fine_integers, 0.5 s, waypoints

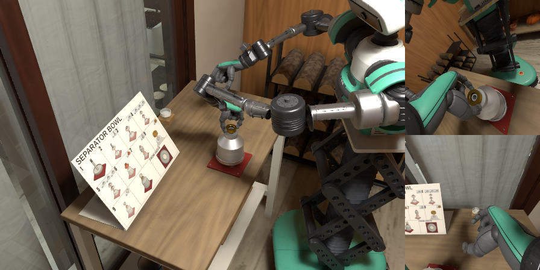R 518 -203 1034, 37 52 -77, 82 -58 0, 34, tips 16 13 124, 16 80 126, 6 43 74, -10 40 66, -21 39 59. L 463 -26 973, 1 2 -100, 88 48 2, 24, tips 16 -20 124, 15 -73 125, 7 -45 62, -10 -43 56, -22 -41 51. Base. Camera 493 1097 1846, 5 -78 -63, -100 -6 -2
51783,-20256,103435,-23897,-12401,-8590,3365,1555,1321,12428,1560,8037,12590,646,4336,7423,-958,4049,6564,-2116,3872,5919,46257,-2650,97296,-16026,-26993,-398,2392,1585,-2021,12424,1539,-7298,12510,653,-4528,6228,-996,-4337,5561,-2171,-4138,5119,0,0,0

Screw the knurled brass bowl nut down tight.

51765,-20184,103441,-23907,-12406,-8584,3376,1539,1322,12427,1550,8019,12588,647,4337,7434,-961,4001,6582,-2096,3872,5930,46246,-2629,97278,-827,-31504,-249,2676,1594,-1838,12423,1545,-7418,12513,653,-4428,6528,-996,-4137,5761,-2171,-4038,5319,-3,21,6
